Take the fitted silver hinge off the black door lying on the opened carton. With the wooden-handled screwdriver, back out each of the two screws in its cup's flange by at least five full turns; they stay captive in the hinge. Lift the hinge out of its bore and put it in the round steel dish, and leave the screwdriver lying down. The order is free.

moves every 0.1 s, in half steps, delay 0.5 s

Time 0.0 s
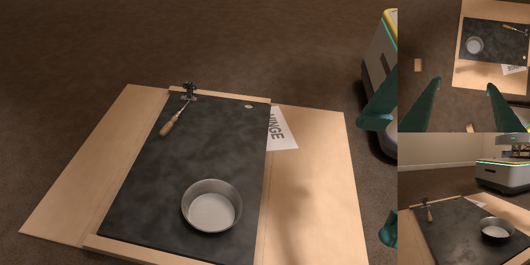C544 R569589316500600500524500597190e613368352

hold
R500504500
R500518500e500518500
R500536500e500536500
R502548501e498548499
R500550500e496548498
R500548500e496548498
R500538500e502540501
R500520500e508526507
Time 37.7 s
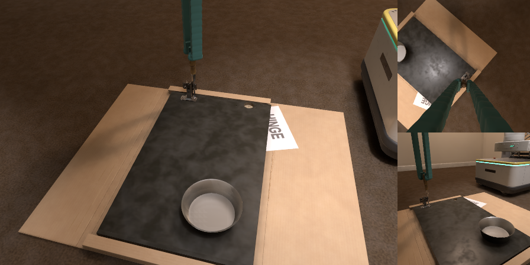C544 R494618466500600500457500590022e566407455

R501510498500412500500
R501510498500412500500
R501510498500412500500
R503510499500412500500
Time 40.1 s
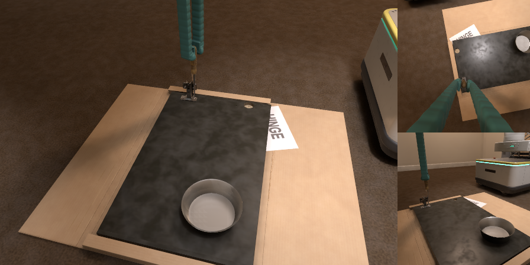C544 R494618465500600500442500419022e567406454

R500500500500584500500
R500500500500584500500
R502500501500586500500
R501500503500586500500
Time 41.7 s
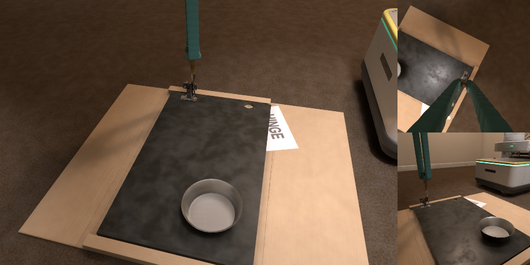C544 R494618466500600500497500600022e567406455

R501498498500584500500
R501498498500582500500
R501500498500582500500
R501500498500584500500
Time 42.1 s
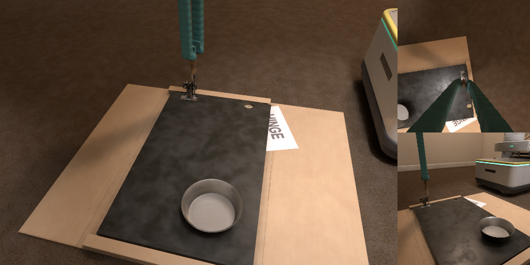C544 R495618466500600500556500583022e567407455

R499500497500584500500
R498498499500584500500
R500500500500584500500
R500500500500586500500
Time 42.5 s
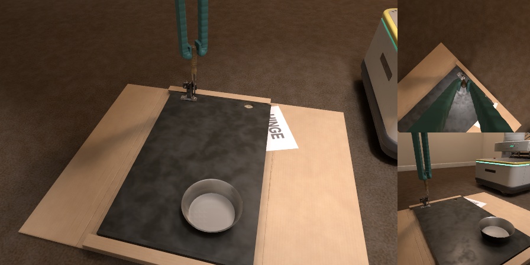C544 R495618466500600500593500536022e567406455

R501500498500586500500
R498498499500584500500
R498498499502582501500
R498500499500582500500
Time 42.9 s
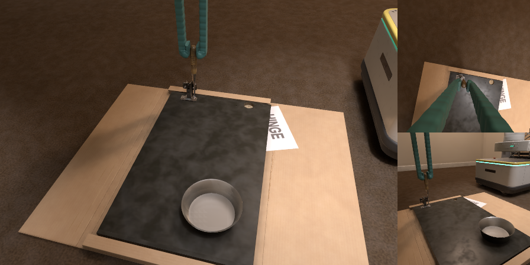C544 R495618465500600500597500475022e567406454

R498500499500584500500
R500500500500584500500
R500504500502560501500
R503510499
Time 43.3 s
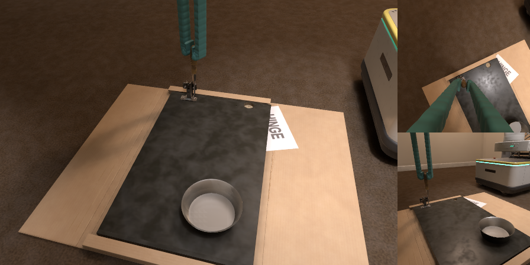C544 R495618465500600500564500423022e567406454

R503510499500480500500
R504510500500442500500
R504510500498420499500
R504510500498414499500
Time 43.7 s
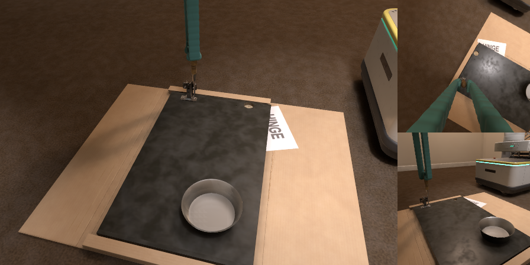C544 R494618465500600500510500401022e566407454

R502510501499414497500
R502510501501414498500
R504510500500412500500
R504510500500412500500
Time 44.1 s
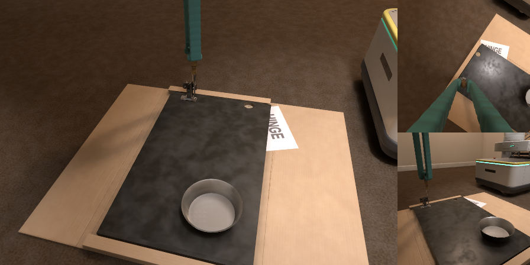C544 R495618465499600500530501405022e566406454

R502510501500412500500
R502510501501412498500
R502510501501412498500
R502510501500412500500
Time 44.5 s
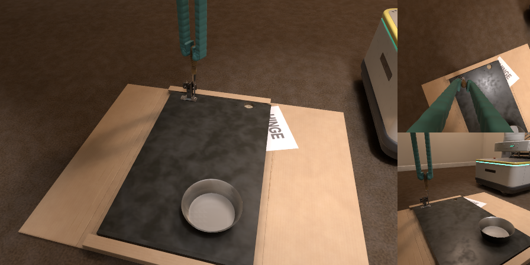C544 R495618465500600500579500439022e566407454

R502510501500414500500
R502510501501414498500
R502510501501412498500
R502510501501412498500
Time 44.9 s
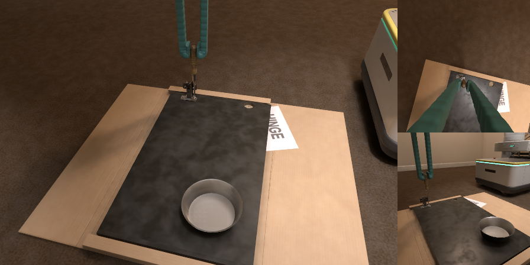C544 R495618465499600500600501496022e567406454

R502510501500412500500
R500510500501412498500
R500510500501412498500
R500510500501412498500
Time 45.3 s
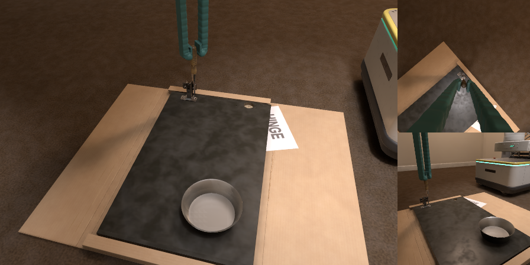C544 R495618465500600500584500555022e567406455

R502510501500410500500
R500510500500410500500
R500510500500412500500
R501510498500412500500
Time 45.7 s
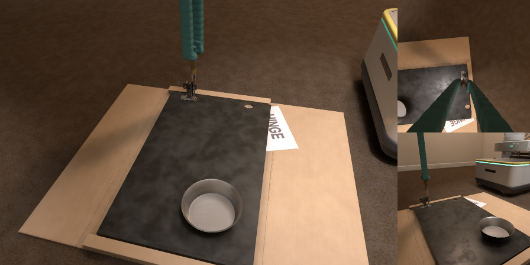C544 R495618466500600500536500593022e567406455

R503510499500412500500
R503510499500412500500
R501510498501412498500
R501510498503410499500
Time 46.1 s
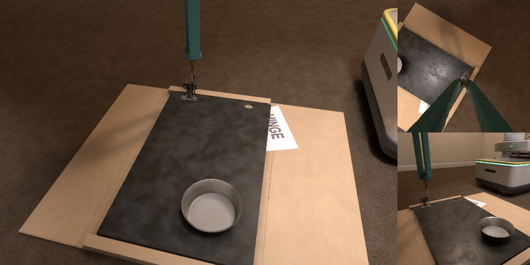C544 R494618466500600500475500597022e567406455

R501510498502410501500
R503510499500412500500
R503510499500412500500
R503510499500412500500
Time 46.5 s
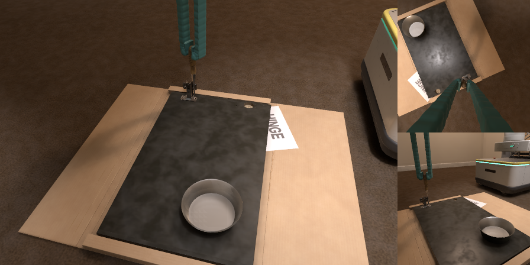C544 R494618466500600500423500564022e567407455

R501510498500412500500
R501510498500412500500
R503510499500410500500
R503510499500412500500
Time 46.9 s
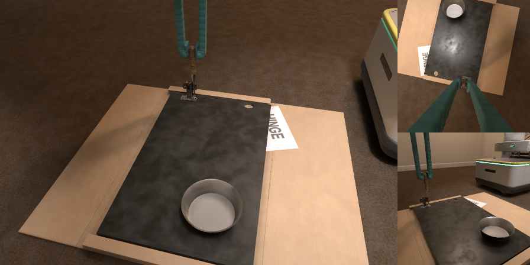C544 R494618465500600500400500507022e566407454

R503510499500414500500
R503510499500414500500
R503510499500434500500
R503510499500468500500
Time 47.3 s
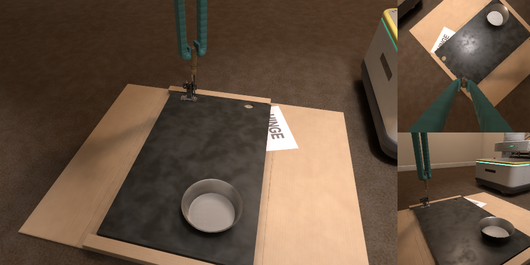C544 R494618465500600500415500448022e566407454

hold
hold
R500504500
R500498500500502500500
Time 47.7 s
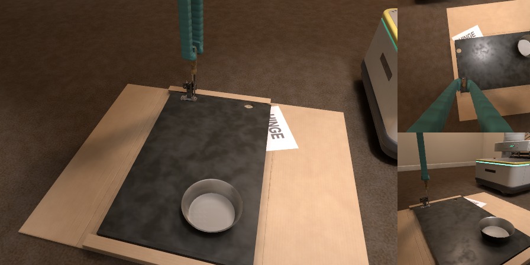C544 R494618465500600500459500409022e566406454

R500496500500530500500
R499496502500562500500
R497498501500580500500
R497500501500584500500
R500500500500584500500
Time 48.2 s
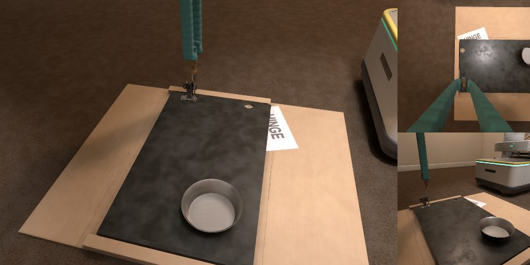C544 R494618465500600500466500406022e567406454

R500500500500584500500
R499500502500584500500
R499500502500586500500
R501500503500586500500
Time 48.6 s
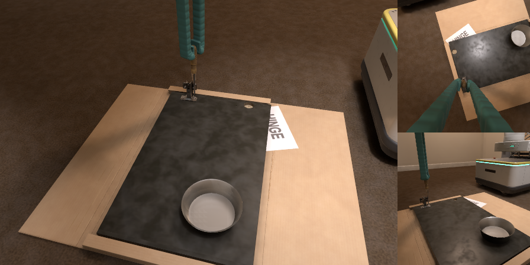C544 R494617465500600500434500425022e567406454

R502500501500584500500
R502500501500584500500
R500498500500586500500
R500498500500586500500
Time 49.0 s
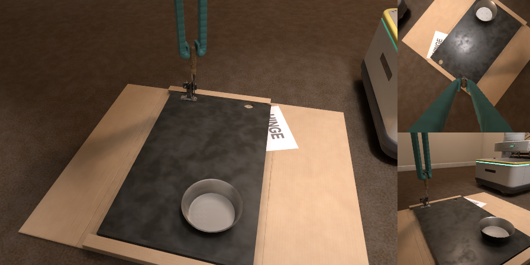C544 R494617465500600500403500478022e567406454

R502500501500584500500
R502500501500584500500
R502500501498586499500
R500500500498586499500
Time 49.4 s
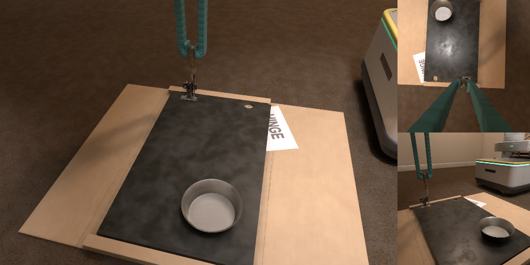C544 R494618466500600500408500539022e567406455

R500500500500584500500
R502498501500584500500
R502498501500586500500
R500500500500586500500
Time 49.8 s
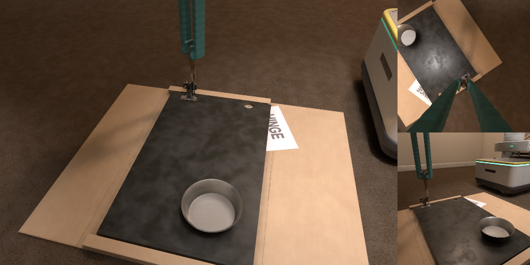C544 R494618466500600500448499585022e567406454

R501500498500584500500
R501500498500584500500
R501500498500586500500
R500500500500584500500
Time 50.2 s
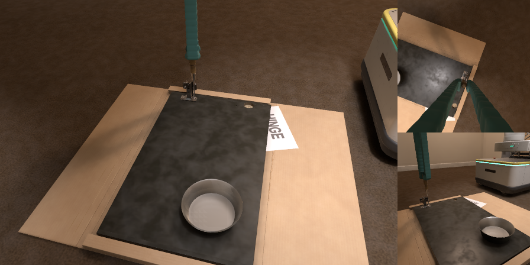C544 R494617466500600500508500600022e567406455

R500498500500582500500
R501498498500582500500
R501500498500584500500
R501500498499584502500
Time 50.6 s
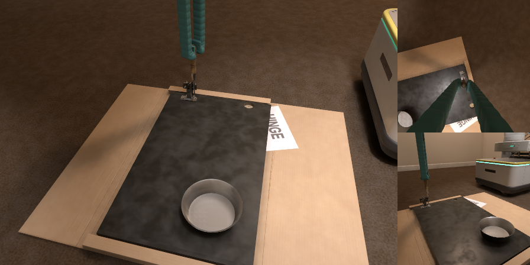C544 R495617466500600500564500576022e567406454

R500500500499584502500
R500498500500586500500
R500500500500586500500
R499500497500584500500
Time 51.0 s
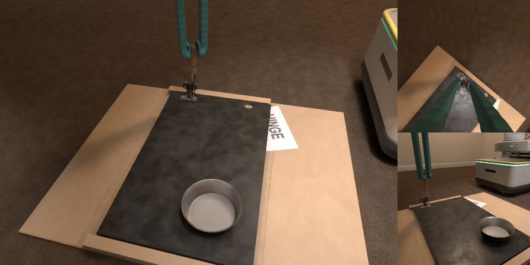C544 R495617465500600500597500526022e567406454

R499500497500582500500
R498498499500582500500
R500498500500584500500
R500500500500584500500
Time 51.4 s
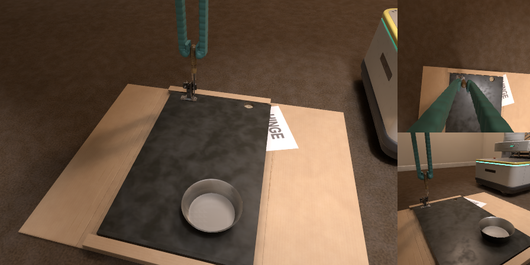C544 R495618465500600500593500464022e567406454

R498500499500580500500
R500506500500554500500
R503510499500518500500
R503510499500472500500
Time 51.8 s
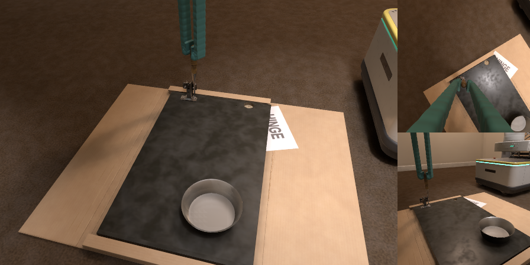C544 R495618465500600500556500417022e567406454

R503510499500436500500
R504510500500418500500
R504510502500414500500
R504510502500414500500
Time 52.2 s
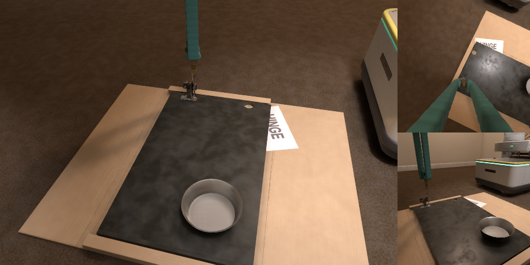C544 R494618465500600500506500400022e566407454

R502510501500414500500
R502510501500412500500
R502510501500412500500
R502510501500412500500
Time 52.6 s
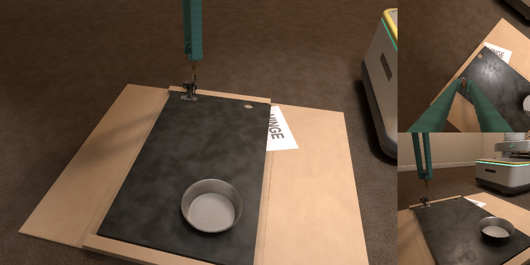C544 R495618465500600500540500408022e567406454

R502510501500412500500
R502510501501412498500
R502510501500412500500
R502510501500414500500
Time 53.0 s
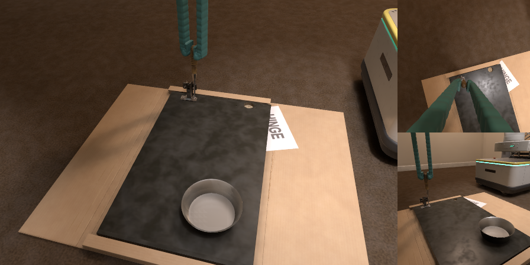C544 R495618465500600500585500448022e567406454

R502510501500414500500
R502510501501414498500
R502510501501412498500
R502510501501412498500
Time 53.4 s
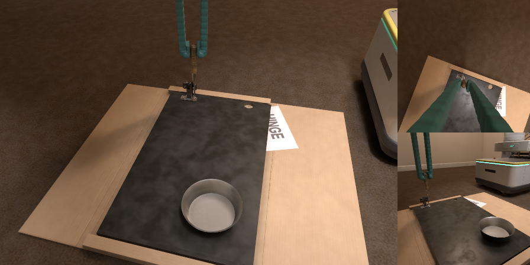C544 R495618465500600500600500507022e567406455

R503510499500412500500
R503510499500412500500
R500510500501412498500
R500510500501412498500
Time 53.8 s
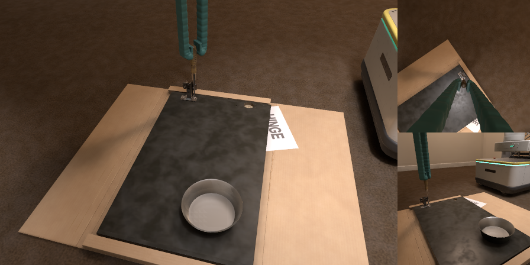C544 R495618466500600500577500563022e567406455

R500510500500410500500
R501510498500410500500
R501510498500412500500
R501510498500412500500
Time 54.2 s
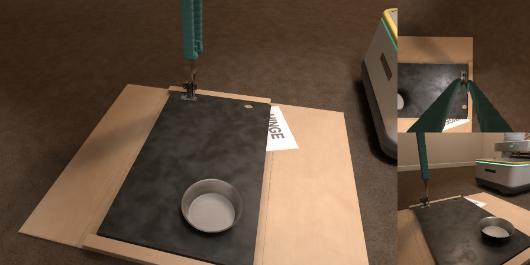C544 R495618466499600500526500597022e567406455

R503510499500412500500
R501510498500412500500
R501510498500412500500
R501510498500412500500
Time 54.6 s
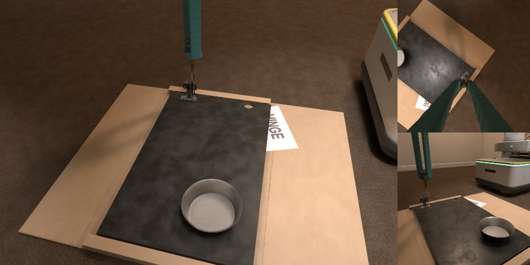C544 R494618466500600500464500593022e567406455

R503510499500412500500
R503510499500412500500
R501510498500412500500
R503510499500410500500
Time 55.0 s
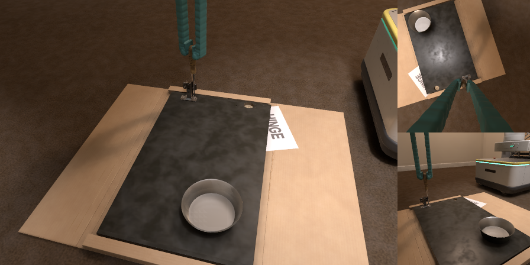C544 R494618465500600500417500555022e567406455

R503510499500410500500
R504510497500412500500
R504510497500414500500
R503510499500414500500
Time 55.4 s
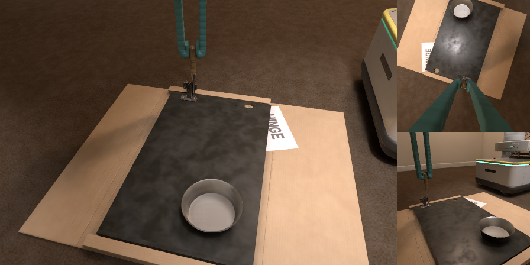C544 R494618465500600500400500496022e567407455

R503510499500416500500
R503510499500442500500
R503510499500474500500
hold
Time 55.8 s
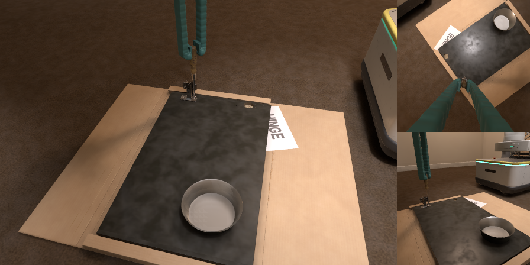C544 R494618465500600500421500438022e567406454

hold
hold
R500504500
R500498500500504500500
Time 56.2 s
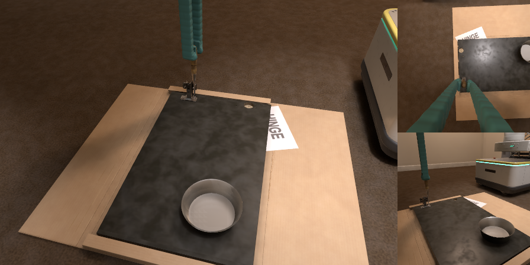C544 R494618465500600500464500407022e567406454

R497496501500530500500
R497496501499562502500
R499498502500578500500
R500500500500582500500
R500500500500584500500
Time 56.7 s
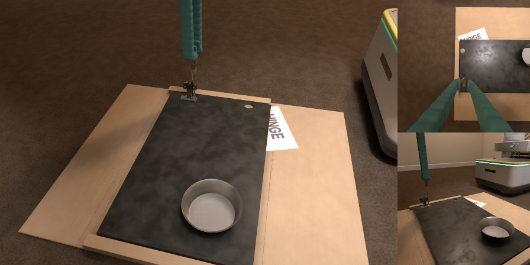C544 R494617465500600500466500406022e567406454

R499500502500586500500
R499500502500586500500
R499500502500586500500
R500500500500584500500
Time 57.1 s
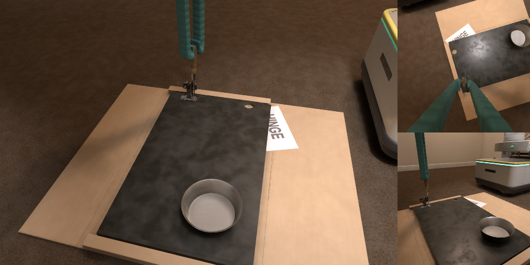C544 R494617465500600500434500425022e567406454

R502500501500584500500
R502500501500584500500
R501498503500586500500
R499498502500586500500
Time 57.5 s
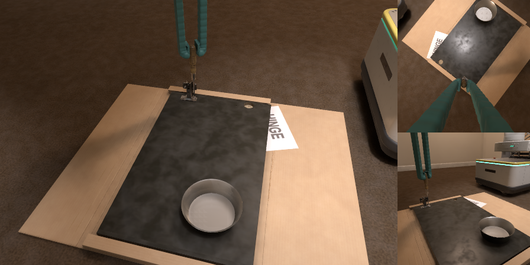C544 R494617465500600500402500478022e567406454

R500500500500584500500
R502500501500584500500
R502500501500586500500
R502498501500586500500
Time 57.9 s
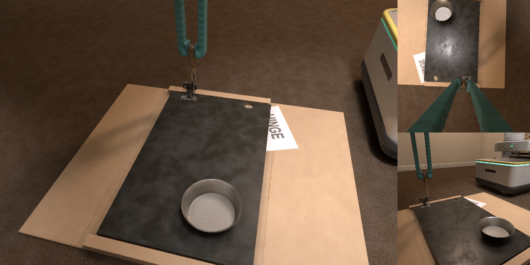C544 R494617465500600500408500539022e567406454

R500500500500584500500
R500500500500584500500
R503500499498586499500
R503500499500586500500
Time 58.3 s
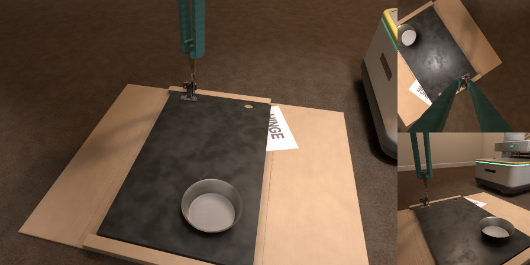C544 R494617466500600500448500585022e567406454

R501500498500584500500
R501498498500584500500
R500498500500586500500
R500500500500584500500
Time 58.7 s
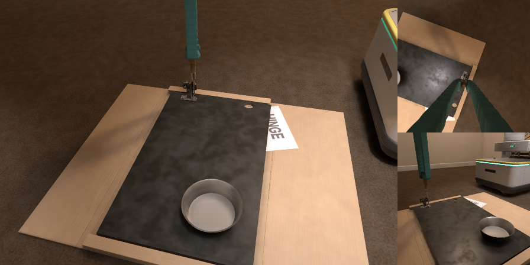C544 R494617466500600500508500600022e567406454

R501500498500582500500
R501500498500582500500
R501498498499584502500
R500500500499584502500
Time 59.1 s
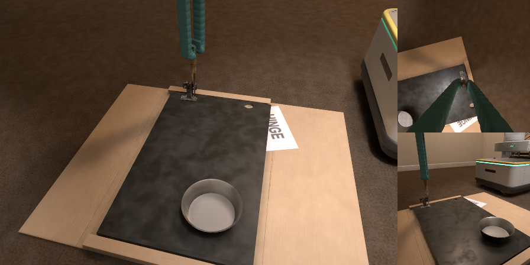C544 R495617466500600500564500577022e567406454

R500498500500584500500
R500500500498586499500
R499500497500586500500
R499500497500584500500
